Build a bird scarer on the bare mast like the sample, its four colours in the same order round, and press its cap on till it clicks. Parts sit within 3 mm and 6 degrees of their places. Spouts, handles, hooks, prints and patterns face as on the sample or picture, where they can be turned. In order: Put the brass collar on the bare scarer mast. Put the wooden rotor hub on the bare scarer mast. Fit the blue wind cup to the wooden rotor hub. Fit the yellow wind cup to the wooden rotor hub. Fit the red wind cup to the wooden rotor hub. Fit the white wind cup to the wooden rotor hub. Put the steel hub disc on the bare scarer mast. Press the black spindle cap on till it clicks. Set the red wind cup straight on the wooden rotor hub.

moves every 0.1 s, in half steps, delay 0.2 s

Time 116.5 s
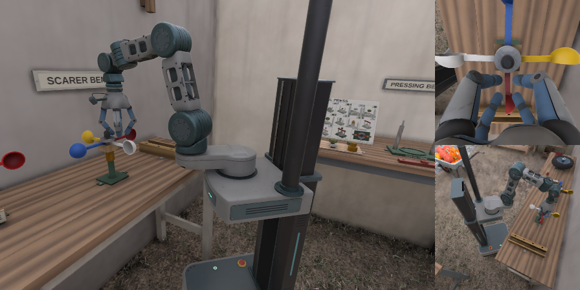C519 R401561463500600500467500594036t500473657i527500658m500528657r472500657e465481430

R541434467513490525500
R552444458515490526500
R552458455515490526500
R545474462516490523500
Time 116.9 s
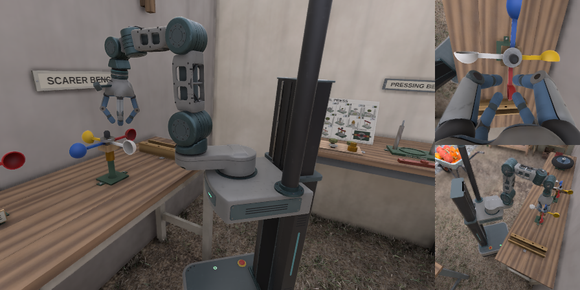C519 R407547458483598508462486592036t500473657i527500658m500528657r472500657e485479418

R535486472514492520500
R520492483510494513500
R511496491505496509500
R504498495
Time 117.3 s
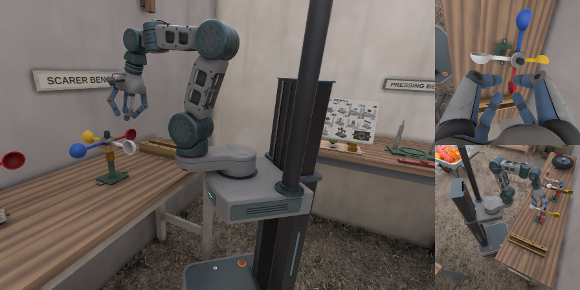C519 R415542451466593517460470587036t500473657i527500658m500528657r472500657e502484406

R502500499
hold
hold
hold
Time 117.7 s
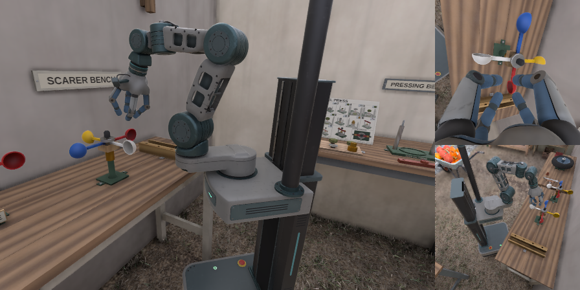C519 R416541450464591518460467586036t500473657i527500658m500528657r472500657e504485405

hold
hold
hold
hold
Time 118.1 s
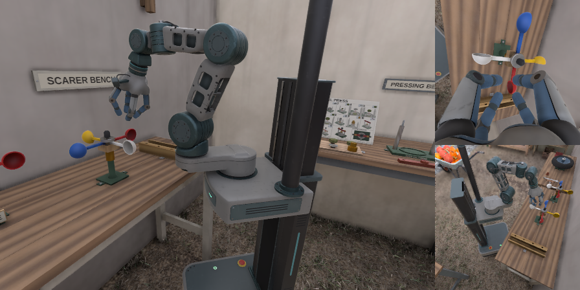C519 R416541450464592518460468586036t500473657i527500658m500528657r472500657e504485405

hold
hold
hold
hold
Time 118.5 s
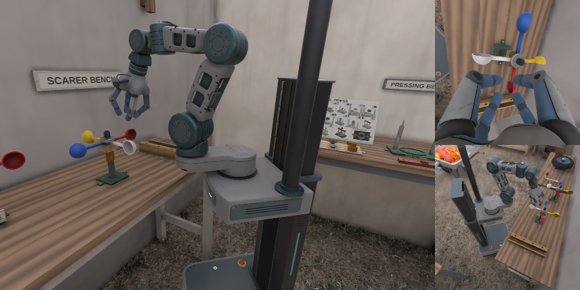C519 R416541450464592518460468586036t500473657i527500658m500528657r472500657e504485405

done
